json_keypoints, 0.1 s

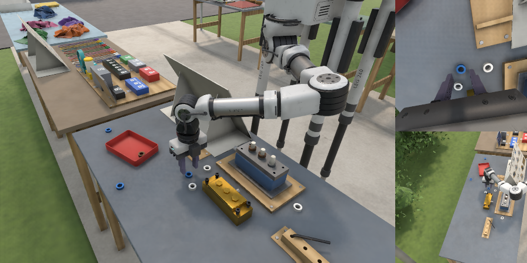R 688 68 44, 0 0 -100, -100 1 0, 38. Base. Camera 1037 599 639, -48 -66 -58, -81 58 0
{"arm": {"points": [688.3, 67.4, 163.6, 716.8, 67.5, 43.5, 658.9, 67.9, 43.7]}, "base": [0.0, 0.0, 0.000]}

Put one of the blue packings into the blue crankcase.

{"arm": {"points": [688.6, 66.6, 160.1, 717.1, 66.8, 40.0, 659.1, 67.2, 40.2]}, "base": [0.0, 0.1, 0.000]}
